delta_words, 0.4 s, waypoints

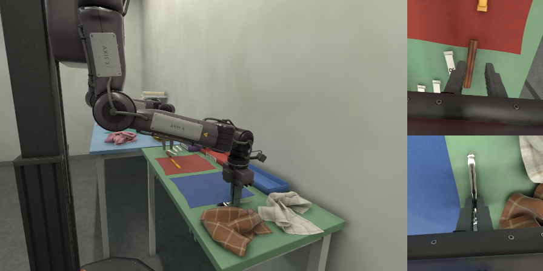R 116 350 627, 0 100 0, 43 0 -90, 5. L -190 315 1125, 0 100 0, -90 0 -44, 30. Base. Camera 365, 1 21 98, 100 -3 0

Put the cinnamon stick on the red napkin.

R right 0 close 1 L left 3 away 5 tipaway 0 B500500500
